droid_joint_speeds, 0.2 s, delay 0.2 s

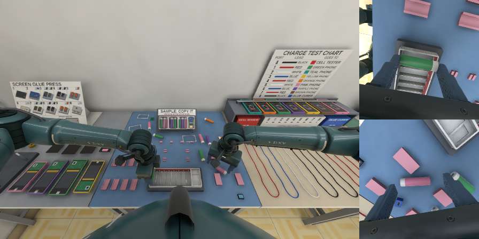R joints 77 47 -101 117 -108 76 102, 375 -172 66, 1 1 -100, 49 87 1, 80. L joints 83 37 -108 122 -108 74 -3, 341 116 71, 2 0 -100, 100 -1 2, 64. Torso joints 429. Base. Head 0 41. Camera 113 0 565, 75 0 -66, 0 -100 0

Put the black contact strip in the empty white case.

[-0.07, 0.01, -0.02, -0.08, -0.04, -0.08, -0.03, 0.28, 0.00, 0.00, 0.00, -0.01, 0.00, 0.00, -0.01, 0.44, 0.000, 0.000, 0.000, 0.00, 0.00, 0.00]
